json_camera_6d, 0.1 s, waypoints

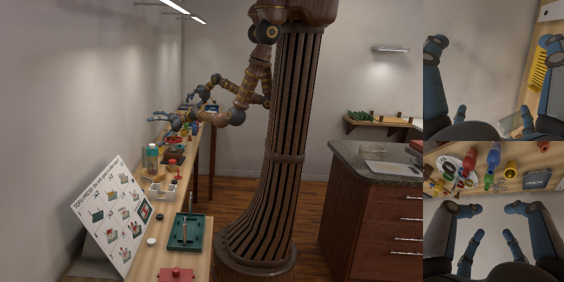R -141 -295 2330, -63 53 58, -75 -20 -63, 73, tips 0 -47 179, 46 0 179, 0 46 179, -46 0 179. L -363 -82 2011, -93 33 15, 28 40 87, 195, tips 0 123 170, 123 0 171, 0 -123 171, -123 0 171. Base. Camera 1659, 4 -94 -33
{"right": {"position": [-0.141, -0.295, 2.330], "rotation": [0.214, 0.825, -0.523, -0.751, -0.204, -0.629], "gripper": 0.073, "thumb": [0.000, -0.047, 0.179], "index": [0.046, 0.000, 0.179], "middle": [0.000, 0.046, 0.179], "ring": [-0.046, 0.000, 0.179]}, "left": {"position": [-0.363, -0.082, 2.011], "rotation": [-0.226, -0.857, 0.463, 0.277, 0.399, 0.874], "gripper": 0.195, "thumb": [0.000, 0.123, 0.170], "index": [0.123, 0.000, 0.171], "middle": [0.000, -0.123, 0.171], "ring": [-0.123, 0.000, 0.171]}, "base": [0.000, 0.000, 0.000]}

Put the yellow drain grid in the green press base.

{"right": {"position": [-0.142, -0.294, 2.331], "rotation": [0.213, 0.825, -0.523, -0.750, -0.204, -0.629], "gripper": 0.074, "thumb": [0.000, -0.047, 0.179], "index": [0.046, 0.000, 0.178], "middle": [0.000, 0.046, 0.178], "ring": [-0.046, 0.000, 0.178]}, "left": {"position": [-0.364, -0.078, 2.013], "rotation": [-0.220, -0.856, 0.468, 0.276, 0.405, 0.872], "gripper": 0.195, "thumb": [0.000, 0.123, 0.170], "index": [0.124, 0.000, 0.170], "middle": [0.000, -0.124, 0.170], "ring": [-0.124, 0.000, 0.170]}, "base": [0.000, 0.000, 0.000]}
